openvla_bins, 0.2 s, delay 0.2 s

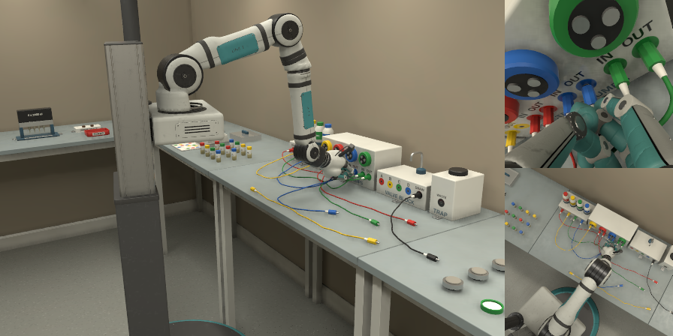R 359 14 1839, 70 28 66, -43 90 8, 22, tips 0 31 91, 10 10 145, -4 -10 127, 7 -13 109, -9 7 145. Base. Camera 578, -3 -96 -27

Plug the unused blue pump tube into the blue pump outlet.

128 128 128 128 128 128 50 128 128 128 128 128 128 127 128 126 128 128 128 128 128 128 128 128 128
